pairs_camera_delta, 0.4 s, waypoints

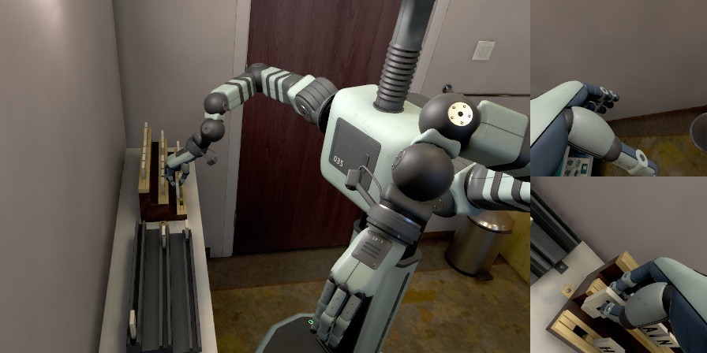R -265 19 1242, -13 84 53, -98 -2 -20, 3, tips 13 30 104, 20 46 106, 5 47 105, -8 36 47. L 99 170 541, -10 83 55, 66 -36 66, 81, tips 13 10 103, 18 -89 104, 3 -89 105, -11 -90 102. Base. Camera 862, 10 -83 -55

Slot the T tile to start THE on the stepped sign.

R: position x=+0 y=+16 z=+48 rotation rx=+0.0 ry=+0.0 rz=-0.1 grip=-3 thumb thumb_x=+2 thumb_y=+11 thumb_z=-4 index index_x=-1 index_y=-7 index_z=-3 middle middle_x=+0 middle_y=-5 middle_z=-2 ring ring_x=+0 ring_y=+0 ring_z=+0 | L: position x=+0 y=-1 z=+0 | base forward=+0 left=+0 turn_left=+0.0
